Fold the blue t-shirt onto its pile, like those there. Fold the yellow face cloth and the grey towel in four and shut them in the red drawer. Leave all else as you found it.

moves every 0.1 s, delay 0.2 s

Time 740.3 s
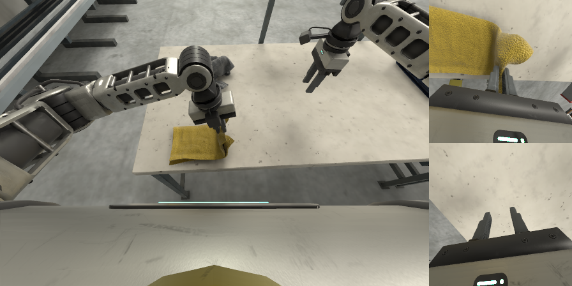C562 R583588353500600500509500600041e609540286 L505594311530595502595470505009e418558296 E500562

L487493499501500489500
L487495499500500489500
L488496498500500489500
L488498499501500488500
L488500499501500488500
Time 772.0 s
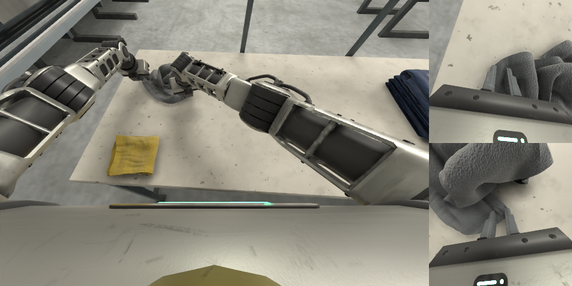C562 R470616374486588545596500529019e526553298 L417616400498586551600500505019e426551303 E500562

R502505500 L499505498499500500497
hold
hold
R502504500
hold
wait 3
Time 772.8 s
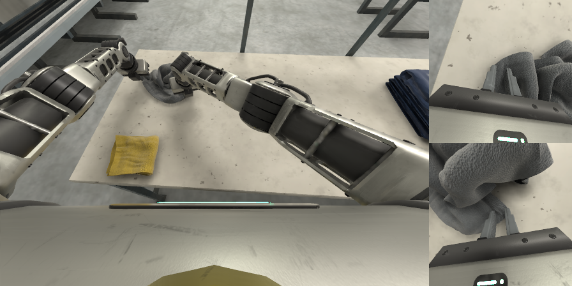C562 R470616374486588545596500529019e526553298 L417616400498586551600500504019e426551303 E500562

R502505500
R502505500499500500494 L500505499499499500497
hold
L500505499499500500497
R502504500500501499500
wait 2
R501505501499500499493 L501505498499500500493
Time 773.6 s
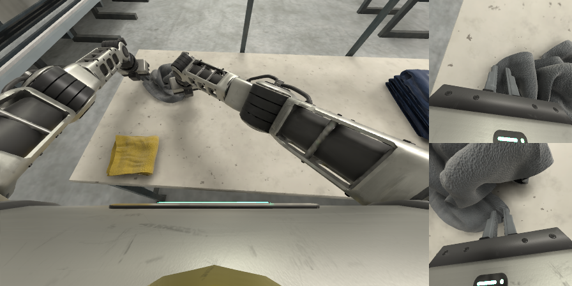C562 R470616374486588545596500529014e526554298 L417616400498586551600500505015e426551303 E500562

R502505501499500499493 L502505498499500500493
R502505500
R502505500499500500495 L501505499
hold
hold
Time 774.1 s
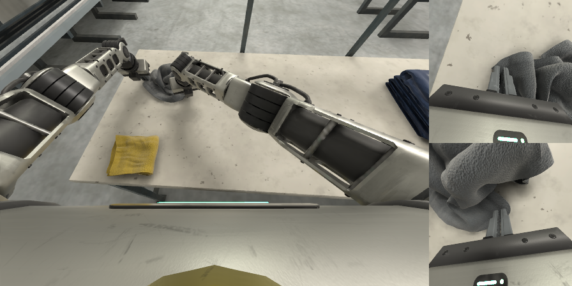C562 R470616374486588545596500529004e525553298 L417616400498586551600500505007e425551303 E500562

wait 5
R502504500
R503504500500501499500 L502504498
R504505499500502499500 L502505496
R507505498499502499500 L502505494
R510505496499502499500 L502505492498501500500
